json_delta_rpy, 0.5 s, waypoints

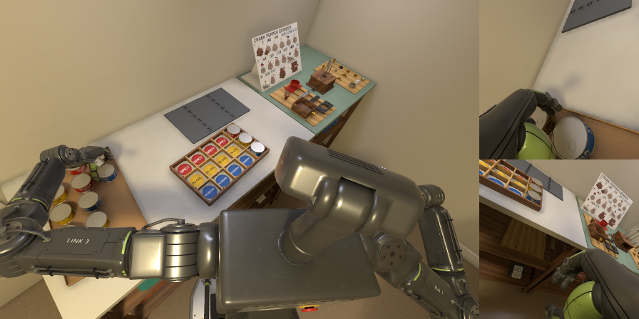R 276 -398 145, 7 5 -100, 92 38 8, 28, tips 15 25 124, 24 68 125, 6 69 125, -10 40 66, -22 39 59. L 438 572 66, -1 0 -100, -99 14 1, 83, tips 15 2 124, 24 -95 125, 7 -96 125, -10 -41 66, -22 -39 60. Base. Camera -90 165 851, 59 -14 -80, -7 -99 12

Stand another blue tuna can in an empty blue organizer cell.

{"right": {"position": {"x": -0.1, "y": -0.2, "z": 0.0}, "grip": 0.30, "thumb": {"thumb_x": -0.2, "thumb_y": -0.3, "thumb_z": -0.3}, "index": {"index_x": 0.1, "index_y": 0.4, "index_z": -0.3}, "middle": {"middle_x": 0.0, "middle_y": 0.1, "middle_z": 0.0}, "ring": {"ring_x": 0.0, "ring_y": -0.3, "ring_z": -0.4}, "little": {"little_x": 0.2, "little_y": 0.1, "little_z": 0.0}}, "left": {"position": {"x": 2.2, "y": 2.0, "z": -9.7}, "grip": 0.78, "thumb": {"thumb_x": 0.0, "thumb_y": -5.0, "thumb_z": 0.0}, "index": {"index_x": 0.0, "index_y": 6.0, "index_z": 0.0}, "middle": {"middle_x": 0.0, "middle_y": 5.0, "middle_z": 0.0}, "ring": {"ring_x": 0.0, "ring_y": 0.0, "ring_z": 0.2}, "little": {"little_x": 0.3, "little_y": 0.0, "little_z": -0.2}}, "base": {"forward": 0.2, "left": 0.0, "turn_left": 0.0}}
